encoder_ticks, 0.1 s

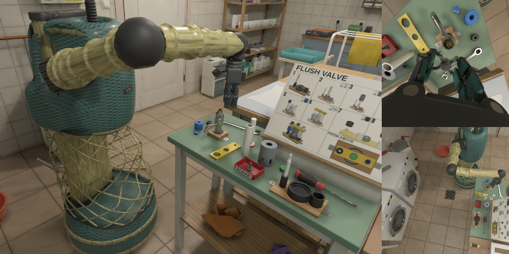R joints 113 21 77 105 109 81 -120, 652 85 171, 1 0 -100, -35 94 0, 49. Torso joints 515. Camera 880 -894 587, -33 81 -48, 92 40 3
3328,2290,2927,3243,3288,2966,678,49,515

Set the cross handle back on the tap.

3329,2314,2939,3290,3290,2971,619,40,515
